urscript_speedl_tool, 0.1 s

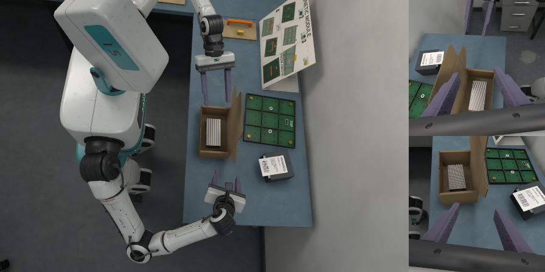R 214 1067 223, 20 71 68, 96 0 -29, 71. L 161 945 474, 17 71 -69, -97 0 -23, 69. Base. Camera 1259, 11 94 33, 99 -12 0

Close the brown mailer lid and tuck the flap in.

speedl(in_tool([0.047, 0.092, 0.025, 0.21, 0.00, -0.22]), a=5) # right
rq_move(97) # right
speedl(in_tool([-0.083, -0.045, -0.076, -0.03, 0.00, 0.03]), a=5) # left
rq_move(175) # left
set_base([0.000, 0.000, 0.00])
